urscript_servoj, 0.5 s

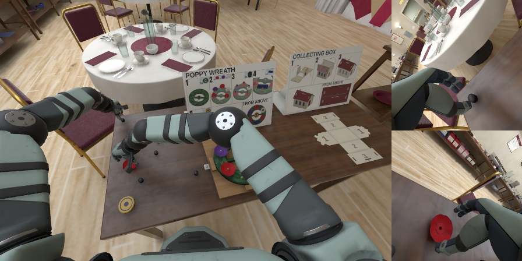R joints 100 -20 67 68 33 -4 -64, 431 260 42, -1 1 -100, 33 94 0, 67, tips 13 0 105, 20 79 106, 5 79 105, -8 34 55. L joints 106 30 37 58 31 -5 -36, 685 352 47, 1 0 -100, -98 -22 -1, 27, tips 13 -19 105, 20 -59 105, 5 -59 105, -8 -34 55. Torso joints 678. Base. Camera 131 -1 604, 62 -3 -79, -5 -100 0
servoj([1.7425, -0.3505, 1.1626, 1.1917, 0.5732, -0.0645, -1.1129]) # right
rq_move(44) # right
set_thumb([0.013, 0.000, 0.105]) # right
set_index([0.020, 0.079, 0.106]) # right
set_middle([0.005, 0.079, 0.105]) # right
set_ring([-0.008, 0.034, 0.055]) # right
servoj([1.8560, 0.5261, 0.6501, 1.0174, 0.5439, -0.0897, -0.6349]) # left
rq_move(168) # left
set_thumb([0.013, -0.019, 0.105]) # left
set_index([0.020, -0.059, 0.105]) # left
set_middle([0.005, -0.059, 0.105]) # left
set_ring([-0.008, -0.034, 0.055]) # left
set_torso([0.678])
set_base([0.000, 0.000, 0.0000])

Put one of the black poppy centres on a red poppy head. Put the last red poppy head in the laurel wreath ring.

servoj([1.7449, -0.3406, 1.1628, 1.2070, 0.5722, -0.0586, -1.1108]) # right
set_ring([-0.008, 0.034, 0.054]) # right
servoj([1.8576, 0.5248, 0.6509, 1.0210, 0.5458, -0.0872, -0.6326]) # left
rq_move(169) # left
set_thumb([0.013, -0.019, 0.104]) # left
set_base([0.000, 0.000, -0.0002])
